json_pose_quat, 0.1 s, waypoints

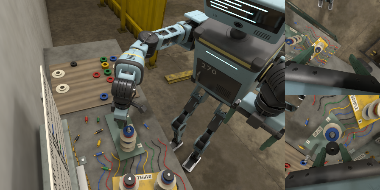R 651 -121 1020, 0 1 -100, 79 61 1, 41. L 507 269 1259, 0 0 -100, 0 100 0, 110. Base. Camera 985 259 1755, -51 -44 -74, -72 69 9
{"right": {"position": [0.651, -0.121, 1.020], "rotation": [0.000, -0.442, -0.897, -0.004], "gripper": 0.041}, "left": {"position": [0.507, 0.269, 1.259], "rotation": [0.001, 0.000, 1.000, -0.001], "gripper": 0.110}, "base": [0.000, 0.000, 0.000]}

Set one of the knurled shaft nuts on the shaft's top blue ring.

{"right": {"position": [0.653, -0.114, 1.020], "rotation": [0.000, -0.441, -0.897, -0.006], "gripper": 0.031}, "left": {"position": [0.506, 0.268, 1.259], "rotation": [0.000, -0.001, 1.000, -0.001]}}
